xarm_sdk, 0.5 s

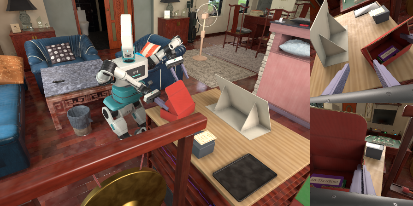R 575 -77 954, 96 7 -27, 7 -100 -2, 2. L 491 171 1059, 70 -11 -71, -32 -93 -18, 72. Base. Camera 1313 -899 1680, -61 59 -53, 69 72 0
right.set_servo_cartesian([574.6, -77.5, 954.1, -176.2, -74.5, 0.3])
right.set_gripper_position(12)
left.set_servo_cartesian([491.1, 170.7, 1059.3, -166.0, -43.3, -28.6])
left.set_gripper_position(479)
base.move(0.0, 0.0, 0.0)

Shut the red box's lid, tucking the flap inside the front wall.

right.set_servo_cartesian([575.4, -78.0, 952.2, -176.7, -73.9, 0.6])
right.set_gripper_position(0)
left.set_servo_cartesian([523.1, 141.4, 1107.8, -176.9, -35.2, -60.2])
left.set_gripper_position(506)
